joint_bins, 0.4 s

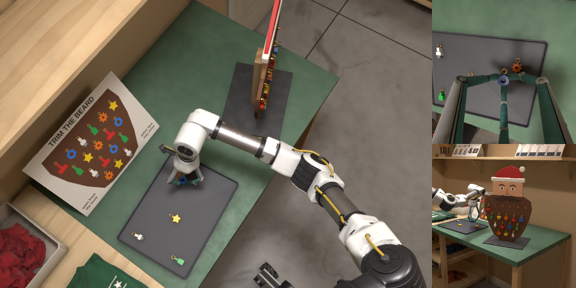R joints 48 22 -41 71 -128 93 -58, 616 -69 64, 4 19 -98, -6 -98 -19, 20, tips 0 -18 199, 13 8 199, -13 8 199. Torso joints 500. Base. Camera 195 87 1415, 31 -23 -93, -66 -75 -3

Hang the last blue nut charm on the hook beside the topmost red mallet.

70 178 157 200 166 85 98 8 128 128 128 129 128 128 127 128 128 128 128 128 128
